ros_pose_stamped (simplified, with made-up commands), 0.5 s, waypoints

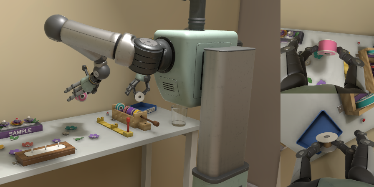R 719 -270 116, 8 16 -98, 42 89 18, 18, tips 0 -19 145, 23 78 145, 0 17 146, -23 78 145. L 644 168 193, 80 0 -60, 0 -100 0, 49, tips 0 35 145, 23 -78 145, 0 -32 146, -23 -78 145. Base. Camera -819 981 585, 75 -62 -23, -63 -78 3
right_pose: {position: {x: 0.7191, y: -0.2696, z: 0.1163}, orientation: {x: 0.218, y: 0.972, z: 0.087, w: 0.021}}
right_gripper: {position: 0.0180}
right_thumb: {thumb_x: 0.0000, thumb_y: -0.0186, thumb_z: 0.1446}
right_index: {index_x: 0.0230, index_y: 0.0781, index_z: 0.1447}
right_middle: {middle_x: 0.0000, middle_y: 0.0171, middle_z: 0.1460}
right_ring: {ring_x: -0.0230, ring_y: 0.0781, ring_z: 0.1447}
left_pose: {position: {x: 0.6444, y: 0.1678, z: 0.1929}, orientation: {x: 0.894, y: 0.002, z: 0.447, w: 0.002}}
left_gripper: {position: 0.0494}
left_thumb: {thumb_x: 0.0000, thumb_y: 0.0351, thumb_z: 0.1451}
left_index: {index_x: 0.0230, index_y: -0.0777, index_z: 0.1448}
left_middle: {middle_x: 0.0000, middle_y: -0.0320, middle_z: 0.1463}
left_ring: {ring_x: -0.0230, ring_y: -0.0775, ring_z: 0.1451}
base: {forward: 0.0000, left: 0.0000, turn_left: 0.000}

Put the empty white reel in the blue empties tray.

right_pose: {position: {x: 0.7328, y: -0.2987, z: 0.0839}, orientation: {x: 0.257, y: 0.961, z: 0.101, w: 0.027}}
right_gripper: {position: 0.0034}
right_thumb: {thumb_x: 0.0000, thumb_y: -0.0077, thumb_z: 0.1407}
right_index: {index_x: 0.0230, index_y: 0.0777, index_z: 0.1449}
right_middle: {middle_x: 0.0000, middle_y: 0.0017, middle_z: 0.1398}
right_ring: {ring_x: -0.0230, ring_y: 0.0777, ring_z: 0.1449}
left_pose: {position: {x: 0.6445, y: 0.1685, z: 0.1927}, orientation: {x: 0.894, y: 0.002, z: 0.447, w: 0.002}}
left_gripper: {position: 0.0349}
left_thumb: {thumb_x: 0.0000, thumb_y: 0.0217, thumb_z: 0.1428}
left_index: {index_x: 0.0230, index_y: -0.0784, index_z: 0.1448}
left_middle: {middle_x: 0.0000, middle_y: -0.0104, middle_z: 0.1405}
left_ring: {ring_x: -0.0230, ring_y: -0.0784, ring_z: 0.1451}
base: {forward: 0.0001, left: -0.0001, turn_left: 0.000}
